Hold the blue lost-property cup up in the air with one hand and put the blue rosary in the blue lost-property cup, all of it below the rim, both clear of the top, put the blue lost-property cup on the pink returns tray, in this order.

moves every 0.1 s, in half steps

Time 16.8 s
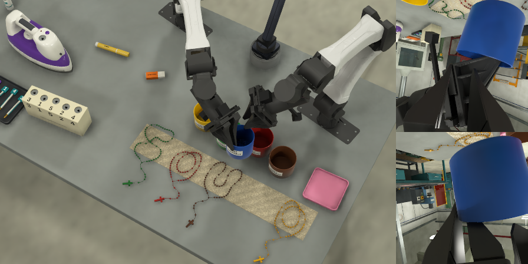C560 R524904473558545432576501565008 L532894491413548496505500400028

R506504499514476513500 L497494523500516500500
R506502499511482508500 L497496511500508500500
R503498498506488503500 L498498505500504500503
R501494497501494502500
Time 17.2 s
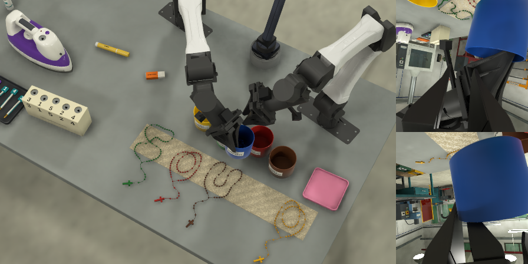C560 R525905474562554443568499573008 L532894493412548500500500400031

hold
R498494497
hold
hold
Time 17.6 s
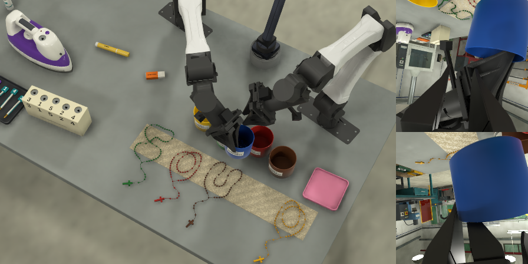C560 R525905474562554443568499573008 L532894493412548500500500400031

hold
L493506499497500504500
L487514498496500509500
L482532496495500512500
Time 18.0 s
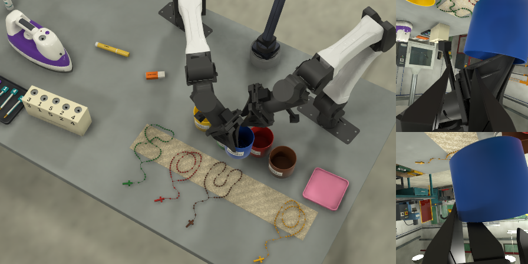C560 R525905474562554443568499573008 L530896493411545499500498400031

L480542497496500509500
L479544500
L483534498
L488522500
